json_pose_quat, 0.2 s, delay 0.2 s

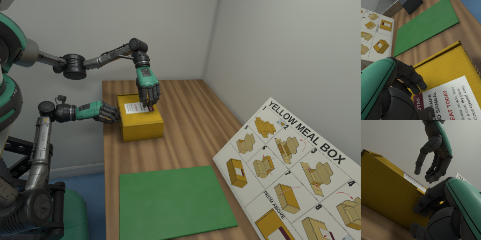R 403 71 842, 71 -5 -70, 70 -5 71, 17, tips 15 31 124, 21 62 125, 4 65 126, -13 63 121, -27 65 109. L 528 68 912, 0 -7 -100, -11 99 -7, 30, tips 16 -25 124, 21 -69 125, 4 -70 125, -13 -70 122, -27 -72 110. Base. Camera 337 -627 1350, 39 72 -58, 91 -38 13
{"right": {"position": [0.403, 0.071, 0.842], "rotation": [0.279, 0.676, 0.629, 0.264], "gripper": 0.017, "thumb": [0.015, 0.031, 0.124], "index": [0.021, 0.062, 0.125], "middle": [0.004, 0.065, 0.126], "ring": [-0.013, 0.063, 0.121], "little": [-0.027, 0.065, 0.109]}, "left": {"position": [0.528, 0.068, 0.912], "rotation": [0.004, 0.053, -0.998, 0.036], "gripper": 0.030, "thumb": [0.016, -0.025, 0.124], "index": [0.021, -0.069, 0.125], "middle": [0.004, -0.070, 0.125], "ring": [-0.013, -0.070, 0.122], "little": [-0.027, -0.072, 0.110]}, "base": [0.000, 0.000, 0.000]}

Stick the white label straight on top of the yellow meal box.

{"right": {"rotation": [0.278, 0.676, 0.629, 0.264], "index": [0.021, 0.063, 0.125], "middle": [0.004, 0.064, 0.126], "little": [-0.027, 0.065, 0.110]}, "left": {"position": [0.563, 0.072, 0.894], "rotation": [0.002, 0.054, -0.998, 0.036], "thumb": [0.016, -0.024, 0.125], "little": [-0.027, -0.072, 0.109]}}
